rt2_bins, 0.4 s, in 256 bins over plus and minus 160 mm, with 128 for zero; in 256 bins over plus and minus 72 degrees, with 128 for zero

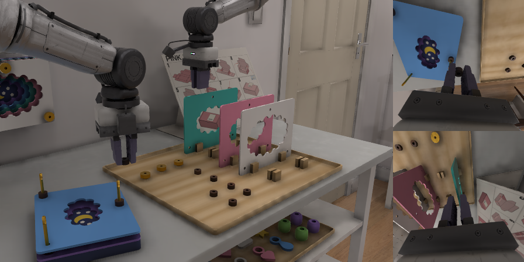R 119 -223 204, 0 0 -100, 98 -21 0, 11. L 22 175 130, 0 0 -100, -53 -85 0, 16. Base. Camera -508 675 400, 55 -78 -29, -81 -58 0

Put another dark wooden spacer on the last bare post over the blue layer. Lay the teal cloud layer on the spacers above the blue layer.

0 121 96 127 128 128 128 163 124 195 126 128 128 128 255 128 128 128
